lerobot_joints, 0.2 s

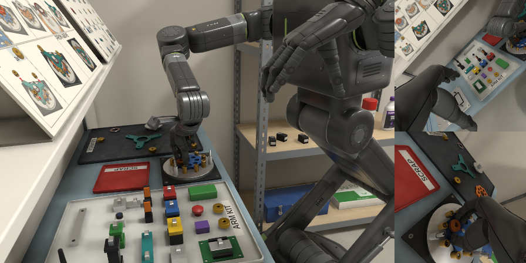R joints 86 15 -111 95 78 -106 171, 398 -118 773, -8 -1 -100, 2 -100 1, 32, tips 14 24 124, 24 71 125, 6 70 125, -10 40 65, -22 40 58. L joints 62 89 -27 144 96 -77 33, 303 263 1052, -1 0 -100, -91 41 1, 96, tips 15 12 123, 21 -106 124, 4 -106 125, -13 -107 122, -28 -104 102. Torso joints 261. Base. Camera 648 648 1185, -34 -86 -38, -92 38 -4
{"right_j1.pos": 85.5, "right_j2.pos": 14.8, "right_j3.pos": -110.9, "right_j4.pos": 95.0, "right_j5.pos": 78.4, "right_j6.pos": -105.8, "right_j7.pos": 171.2, "right_grip.pos": 33, "right_thumb_x.pos": 14.3, "right_thumb_y.pos": 24.0, "right_thumb_z.pos": 124.4, "right_index_x.pos": 24.0, "right_index_y.pos": 71.5, "right_index_z.pos": 125.3, "right_middle_x.pos": 6.3, "right_middle_y.pos": 69.8, "right_middle_z.pos": 124.7, "right_ring_x.pos": -9.5, "right_ring_y.pos": 40.0, "right_ring_z.pos": 64.5, "right_little_x.pos": -21.6, "right_little_y.pos": 39.5, "right_little_z.pos": 58.3, "left_j1.pos": 62.4, "left_j2.pos": 89.2, "left_j3.pos": -27.4, "left_j4.pos": 143.8, "left_j5.pos": 95.6, "left_j6.pos": -77.5, "left_j7.pos": 33.5, "left_grip.pos": 100, "left_thumb_x.pos": 15.0, "left_thumb_y.pos": 12.0, "left_thumb_z.pos": 123.1, "left_index_x.pos": 21.1, "left_index_y.pos": -105.7, "left_index_z.pos": 124.2, "left_middle_x.pos": 4.0, "left_middle_y.pos": -106.2, "left_middle_z.pos": 125.3, "left_ring_x.pos": -12.5, "left_ring_y.pos": -106.9, "left_ring_z.pos": 121.5, "left_little_x.pos": -28.1, "left_little_y.pos": -104.4, "left_little_z.pos": 102.2, "t1.pos": 260.7, "forward.pos": 0.0, "left.pos": 0.0, "turn_left.pos": 0.0}

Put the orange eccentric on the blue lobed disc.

{"right_j1.pos": 76.7, "right_j2.pos": 18.1, "right_j3.pos": -100.6, "right_j4.pos": 97.7, "right_j5.pos": 66.9, "right_j6.pos": -113.8, "right_j7.pos": 172.2, "right_grip.pos": 35, "right_thumb_x.pos": 15.3, "right_thumb_y.pos": 22.6, "right_thumb_z.pos": 124.4, "right_index_x.pos": 24.0, "right_index_y.pos": 71.5, "right_index_z.pos": 125.2, "right_middle_x.pos": 6.3, "right_middle_y.pos": 71.5, "right_middle_z.pos": 124.7, "right_ring_x.pos": -9.5, "right_ring_y.pos": 40.0, "right_ring_z.pos": 65.7, "right_little_x.pos": -21.4, "right_little_y.pos": 39.5, "right_little_z.pos": 58.3, "left_j1.pos": 62.3, "left_j2.pos": 89.4, "left_j3.pos": -27.5, "left_j4.pos": 143.9, "left_j5.pos": 95.5, "left_j6.pos": -77.3, "left_j7.pos": 33.4, "left_grip.pos": 100, "left_thumb_x.pos": 15.0, "left_thumb_y.pos": 12.0, "left_thumb_z.pos": 123.1, "left_index_x.pos": 21.1, "left_index_y.pos": -105.7, "left_index_z.pos": 124.2, "left_middle_x.pos": 4.0, "left_middle_y.pos": -106.2, "left_middle_z.pos": 125.3, "left_ring_x.pos": -12.6, "left_ring_y.pos": -106.9, "left_ring_z.pos": 121.5, "left_little_x.pos": -28.2, "left_little_y.pos": -104.4, "left_little_z.pos": 102.2, "t1.pos": 261.2, "forward.pos": 0.0, "left.pos": 0.0, "turn_left.pos": 0.0}
